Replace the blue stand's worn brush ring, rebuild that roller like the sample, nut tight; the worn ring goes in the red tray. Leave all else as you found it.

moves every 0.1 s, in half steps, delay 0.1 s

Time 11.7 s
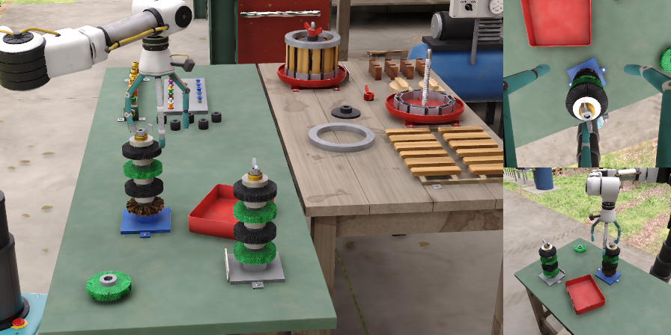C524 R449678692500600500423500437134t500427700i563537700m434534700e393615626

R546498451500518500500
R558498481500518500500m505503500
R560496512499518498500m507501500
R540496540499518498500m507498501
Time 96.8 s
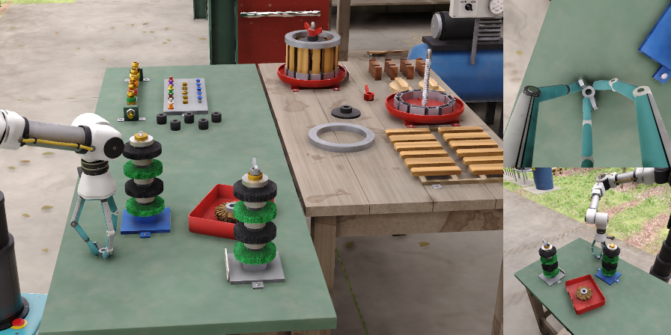C524 R417738657500600500600500507019t500486700i515509700m486508700e356631602

Rt500518494i478488491m519489492
Rt500521492i473484488m525486489
Rm526485488
Rt500518493
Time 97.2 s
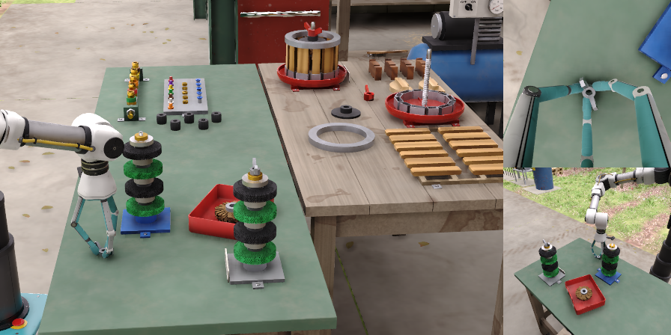C524 R417738657500600500600500507015t500489699i513508699m487508699e356631602

R498496501
R497482502
R498460504
R502422510
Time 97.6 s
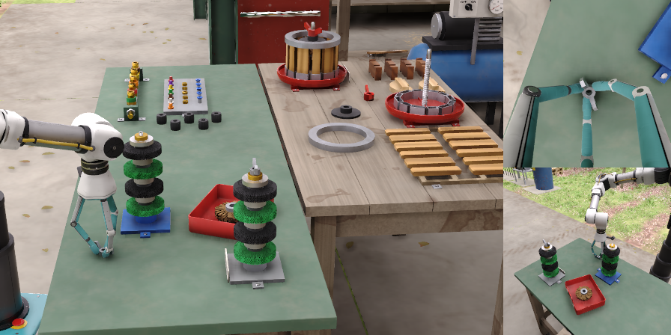C524 R417737657500600500600500507015t500489698i513508699m487508699e356631602

R508386519
R515350531
R516328540500498500500
R521316547i475485489m527486488
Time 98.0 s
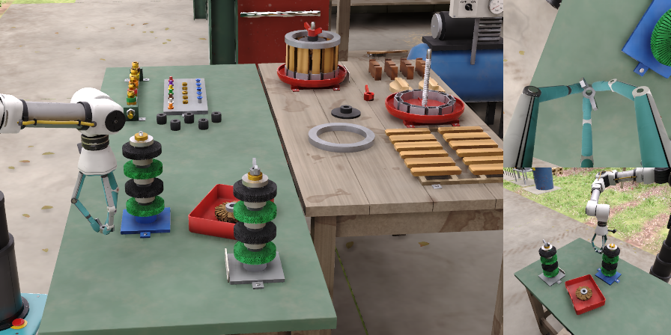C524 R419721660500600500600500507015t500489698i513508699m487508699e356626601

R522312553
R528316564
R535322578498498501500e575456530
R546340597e603456552
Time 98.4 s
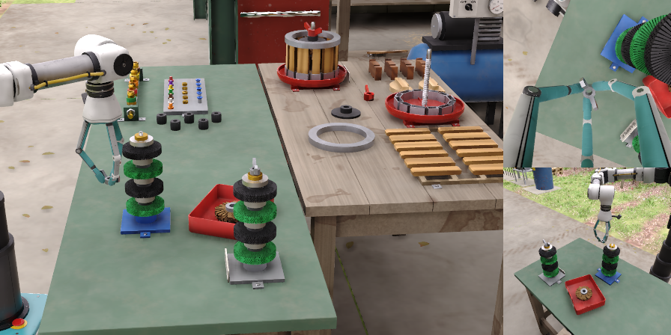C524 R423693668501600500600499507015t500489698i513508699m487508699e361620602

R557364616498496501500
R562406630i474486488
R565446633500496500500
R552476612
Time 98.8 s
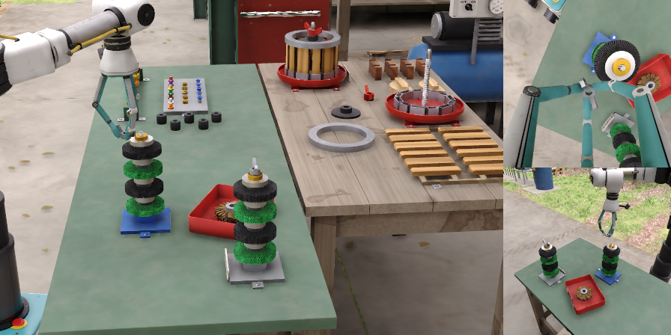C524 R431674684500600500600500509015t500489698i513508699m487508699e378614612

R538492586
R521498551
hold
hold
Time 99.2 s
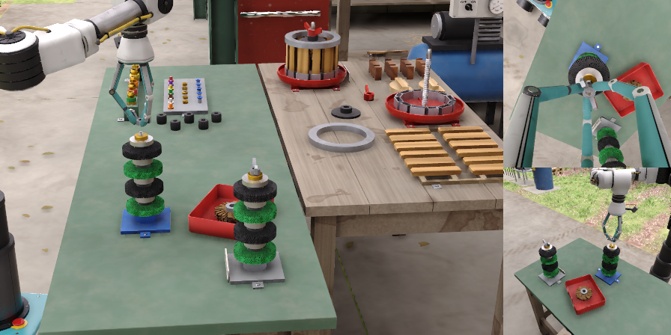C524 R438672697500600500600500510015t500489698i513508699m487508699e390614623

hold
hold
R497504502
R494510502t500517494m528486487
R493520500
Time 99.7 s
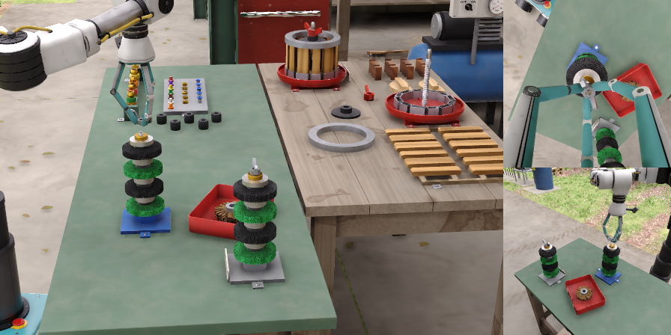C524 R438673697500600500600500510015t500489698i513508699m487508699e391614624

R491526501
R494526502
R495522503500506500500
R498512504500546500500
